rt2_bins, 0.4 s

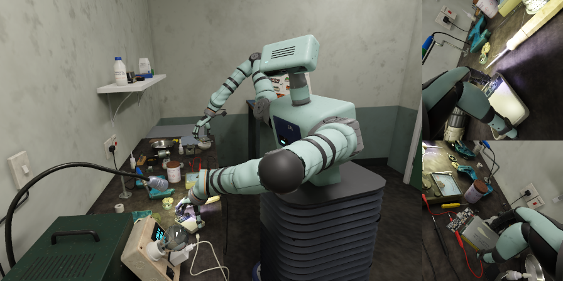R 372 -427 903, 0 0 -100, 98 21 0, 43, tips 12 12 104, 18 67 105, 4 68 105. L 539 63 768, 12 7 -99, -52 86 0, 81, tips 13 14 102, 18 -90 104, 3 -88 106. Base. Camera 625 801 1303, -22 -92 -32, -97 25 -5

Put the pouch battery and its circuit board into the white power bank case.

0 128 128 128 128 128 128 166 129 128 128 128 128 128 128 128 128 122 125 128 127 127 188 17 128 128 128 128 128 128 128 128 128 128 128 128
